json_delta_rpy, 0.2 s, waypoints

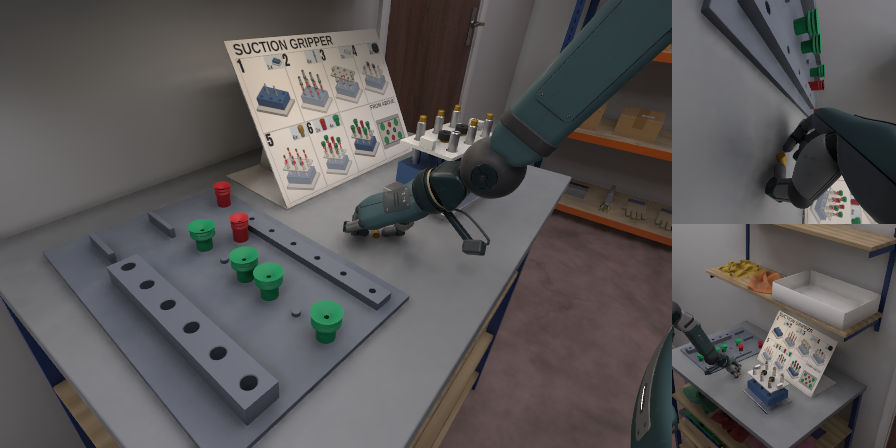R 548 63 1, 45 -40 -80, 67 74 0, 10, tips 17 29 107, 18 65 107, 6 44 74. Base. Camera 224 507 365, 57 -62 -54, -71 -70 5

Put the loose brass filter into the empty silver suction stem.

{"arm": {"position": {"x": -0.2, "y": 0.3, "z": -0.3}, "grip": 0.07, "thumb": {"thumb_x": -0.1, "thumb_y": 4.0, "thumb_z": 0.0}, "index": {"index_x": 0.0, "index_y": -5.0, "index_z": 1.0}, "middle": {"middle_x": 0.0, "middle_y": -0.2, "middle_z": -0.7}}}
